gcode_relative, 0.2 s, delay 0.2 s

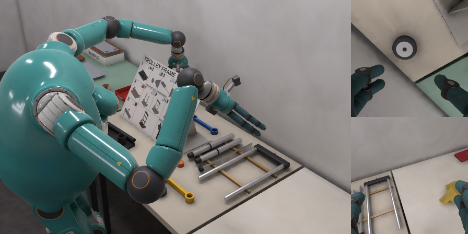R 543 -297 1141, 77 8 -64, 11 -99 0, 126, tips 0 -75 146, 12 74 147, -12 74 147. L 537 497 879, 8 23 -97, -95 30 -1, 72, tips 0 45 145, 12 -44 147, -12 -44 146. Base. Camera 73 -1343 1823, 20 83 -52, 97 -24 -1

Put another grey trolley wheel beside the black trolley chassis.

T2 G91 G1 X0.0 Y0.0 Z0.0 A0.0 B0.0 C0.0 S72.4
